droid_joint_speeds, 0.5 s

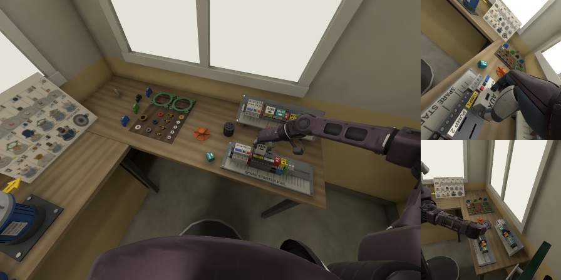R joints 84 56 -115 95 120 -34 -60, 462 -179 129, 0 1 -100, 25 97 0, 22, tips 12 14 104, 13 60 106, 5 38 53, -9 36 47, -18 35 43. Torso joints 719. Base. Camera 122 3 668, 56 5 -83, 8 -100 0

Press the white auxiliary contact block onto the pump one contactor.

[-0.07, -0.02, 0.03, -0.05, 0.03, 0.00, -0.07, 0.92, 0.000, 0.000, 0.000, 0.000, 0.000, 0.000, 0.000, 0.000, 0.000, 0.000, 0.000, 0.000, 0.000, 0.000, 0.000, 0.000, 0.000, 0.000, 0.000]
